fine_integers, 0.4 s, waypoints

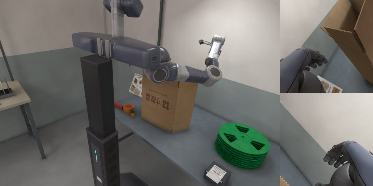R 715 -246 624, 20 12 -97, 94 27 22, 49, tips 15 15 124, 21 79 125, 4 79 126, -12 79 122, -28 82 109. L 532 331 507, 12 -19 -97, -66 71 -22, 87, tips 15 5 125, 21 -96 126, 4 -98 125, -13 -99 121, -27 -93 108. Base. Camera -575 -666 996, 68 57 -46, 66 -75 2
71487,-24587,62433,18236,24309,3356,4909,1466,1496,12424,2061,7908,12499,434,7902,12550,-1222,7926,12186,-2761,8180,10943,53218,33138,50731,-11186,28640,-3417,8710,1504,508,12453,2103,-9564,12616,379,-9840,12505,-1277,-9927,12150,-2720,-9315,10776,0,0,0

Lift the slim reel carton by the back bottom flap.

68429,-17996,60267,22764,24657,3716,5080,1479,1397,12425,2058,7964,12499,438,7959,12546,-1219,7993,12187,-2760,8222,10937,51665,25808,54117,-16332,27525,-4317,5406,1509,-1070,12433,2105,-8077,12535,380,-8228,12501,-1276,-8363,12143,-2707,-8333,10943,-5,-2,1
